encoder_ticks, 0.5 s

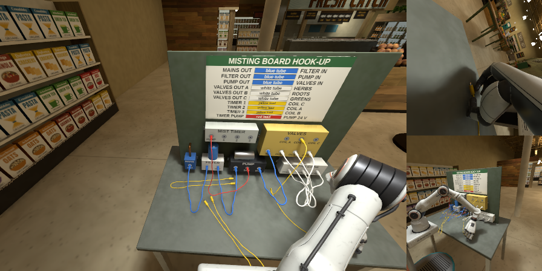R joints 47 48 88 -59 93 84, 315 -429 782, -20 36 -91, -87 -49 0, 8, tips 24 45 154, 25 88 157, 9 60 103, -14 57 89, -31 56 81. Torso joints 502. Base. Camera 28 158 1584, 81 3 -59, 4 -100 0
2581,2595,3051,1380,3108,3003,8,24,45,154,25,88,157,9,60,103,-14,57,89,-31,56,81,502,0,0,2048

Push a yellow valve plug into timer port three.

2585,2565,3067,1373,3122,2986,10,24,44,155,25,90,156,9,61,105,-14,57,93,-30,56,84,502,0,0,2048
